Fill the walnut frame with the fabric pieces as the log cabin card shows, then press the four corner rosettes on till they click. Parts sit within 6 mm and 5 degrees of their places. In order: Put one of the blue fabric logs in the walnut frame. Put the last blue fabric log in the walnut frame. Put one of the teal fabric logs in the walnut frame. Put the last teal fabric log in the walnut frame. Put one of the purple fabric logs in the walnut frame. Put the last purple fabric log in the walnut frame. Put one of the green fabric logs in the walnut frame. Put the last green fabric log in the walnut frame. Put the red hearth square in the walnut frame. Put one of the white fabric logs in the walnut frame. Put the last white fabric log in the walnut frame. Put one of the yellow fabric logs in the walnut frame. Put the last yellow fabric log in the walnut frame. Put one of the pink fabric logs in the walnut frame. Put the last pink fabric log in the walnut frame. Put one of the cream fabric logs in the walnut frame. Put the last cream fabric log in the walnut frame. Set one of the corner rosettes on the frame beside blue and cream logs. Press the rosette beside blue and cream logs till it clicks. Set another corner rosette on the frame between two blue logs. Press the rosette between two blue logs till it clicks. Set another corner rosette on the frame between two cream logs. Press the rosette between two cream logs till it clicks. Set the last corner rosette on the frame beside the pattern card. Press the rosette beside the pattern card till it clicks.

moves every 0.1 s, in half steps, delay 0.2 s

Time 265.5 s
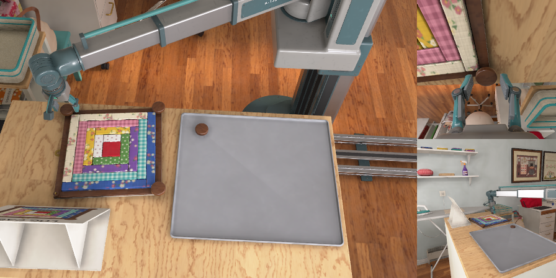C557 R392796468501599516400500503055e414739470

R499474507
R499488510
hold
hold
hold
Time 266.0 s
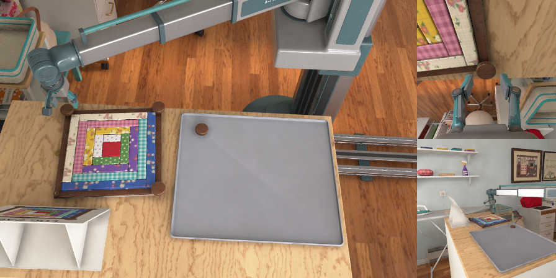C557 R392792469501599516400500503055e414735471

R500500500500500500460
R500500500500500500460
R500500500500500500460
hold
R500500500500500500460
R500500500500500500465
